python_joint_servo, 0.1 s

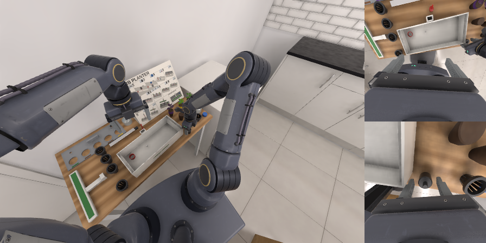R joints 21 30 7 118 -42 35 -11, 387 -292 32, 0 0 -100, 53 -85 0, 58. L joints -47 25 -6 86 -12 82 45, 377 -15 315, 0 0 -100, 0 -100 0, 110. Torso joints 505. Base. Camera 36 -38 710, 51 -30 -81, -50 -86 0
right.servo_j([0.360, 0.520, 0.127, 2.053, -0.740, 0.610, -0.188])
right.gripper.move(0.058)
left.servo_j([-0.828, 0.443, -0.096, 1.504, -0.218, 1.440, 0.792])
left.gripper.move(0.110)
torso.move(0.505)
base.move(0.000, 0.000, 0.000)

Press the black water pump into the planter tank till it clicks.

right.servo_j([0.357, 0.543, 0.113, 2.051, -0.758, 0.588, -0.176])
right.gripper.move(0.025)
